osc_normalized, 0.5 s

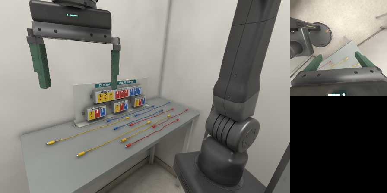R 13 447 1237, 0 0 -100, 0 100 0, 110. Base. Camera -254 387 1298, 92 -23 -31, -22 -97 8

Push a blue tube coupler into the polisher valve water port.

[0.001, 0.000, -0.319, 0.000, 0.000, 0.000, -1.00, 0.000, 0.000, 0.000]
